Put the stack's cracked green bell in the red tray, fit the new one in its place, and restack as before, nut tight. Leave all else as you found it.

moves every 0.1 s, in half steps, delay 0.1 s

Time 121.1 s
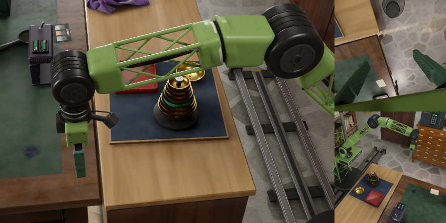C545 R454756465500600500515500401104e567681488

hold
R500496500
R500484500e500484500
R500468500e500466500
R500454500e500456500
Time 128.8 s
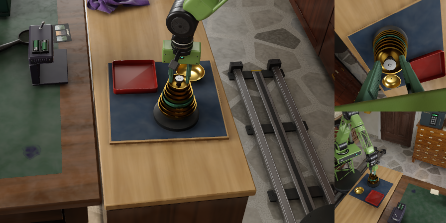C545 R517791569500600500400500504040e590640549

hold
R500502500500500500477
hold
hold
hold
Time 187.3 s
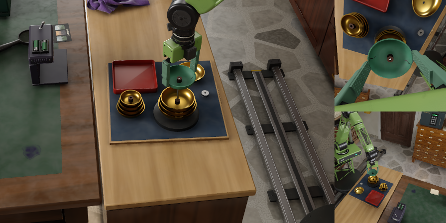C545 R517783569500600500577500563099e594637548

R489462512
R477474527
R460488548
R445498565
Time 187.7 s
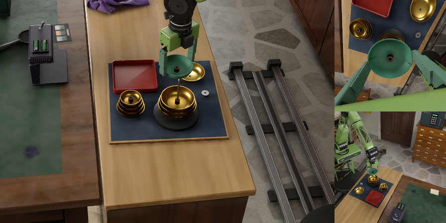C545 R513776573500600500577500563099e597635549

R436506575
R433512580
R431522582
R434534578
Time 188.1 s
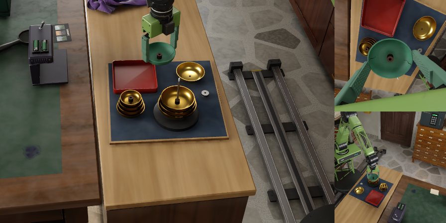C545 R499778589500600500577500563099e587643557

R437548573
R445560567
R453578557
R463590542
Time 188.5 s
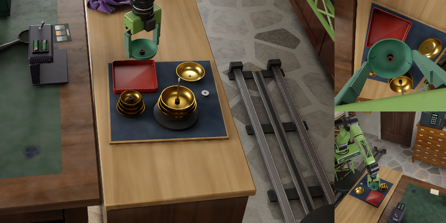C545 R486789605500600500577500563099e574656568

R477588525
R488576514
R497556505
R498536501
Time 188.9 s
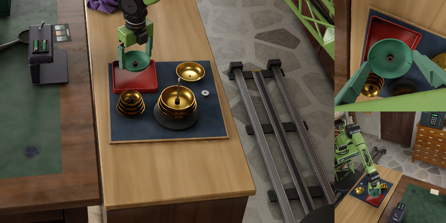C545 R482807610500600500577500563099e564668575

R500516500
hold
hold
hold
R500512500
